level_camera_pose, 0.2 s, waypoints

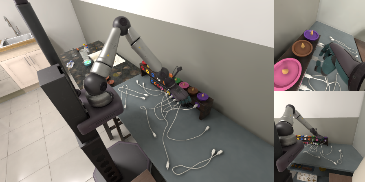R 218 687 660, 29 94 18, 53 0 -85, 10, tips 18 29 106, 18 64 108, 6 44 72, -10 40 62, -22 40 56. Base. Camera 801, -9 65 75, 99 13 0
R554672415529594518553500415010t500500500i500500500m500500500r500500500l500500500 B500500500

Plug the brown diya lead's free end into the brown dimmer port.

R552667407530593520555500416010m500500502r500499502l500500502
